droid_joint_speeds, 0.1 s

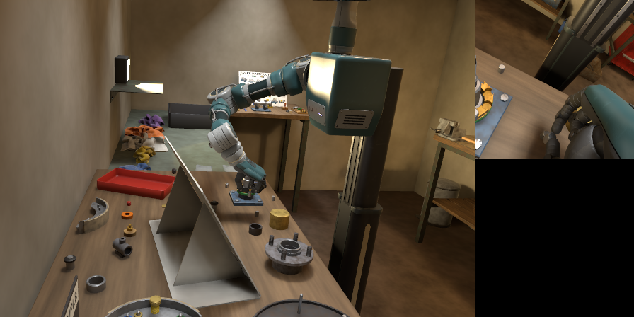R joints 63 31 -95 113 98 -89 -89, 267 -42 72, -1 -13 -99, -99 11 0, 1, tips 18 34 106, 19 56 108, 6 45 62, -10 43 56, -22 42 51. Torso joints 807. Base. Camera 566 1112 555, -20 -93 -29, -98 18 8

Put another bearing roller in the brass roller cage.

[0.16, 0.47, -0.18, 0.39, -0.07, -0.06, -0.25, 1.00, 0.000, 0.000, 0.000, 0.000, 0.000, 0.000, 0.000, 0.000, 0.000, 0.000, 0.000, 0.000, 0.000, 0.000, 0.000, -0.006, 0.000, 0.000, 0.00]
